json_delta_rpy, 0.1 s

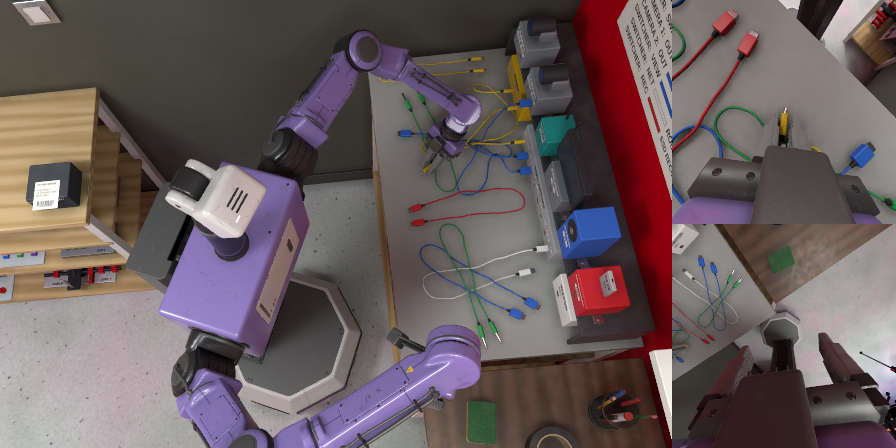R 490 -113 436, 0 0 -100, 0 -100 0, 94. L 348 489 18, -28 -42 -87, -83 55 0, 18. Base. Camera 423 -268 1528, -17 32 -93, 95 31 -7

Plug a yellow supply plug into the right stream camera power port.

{"left": {"position": {"x": 0.2, "y": 0.0, "z": -0.3}, "rotation": {"roll": -0.4, "pitch": -0.2, "yaw": 0.0}, "grip": 0.16}}
